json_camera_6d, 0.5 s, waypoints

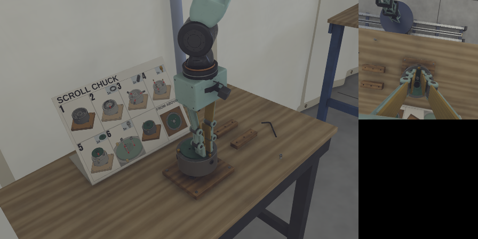R 73 78 966, 8 83 56, -74 42 -52, 17. Camera 1597, -8 -83 -56
{"arm": {"position": [0.073, 0.078, 0.966], "rotation": [0.663, 0.372, -0.650, -0.744, 0.422, -0.518], "gripper": 0.017}}

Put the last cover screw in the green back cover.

{"arm": {"position": [0.112, 0.051, 0.964], "rotation": [0.556, 0.385, -0.737, -0.826, 0.356, -0.437], "gripper": 0.025}}
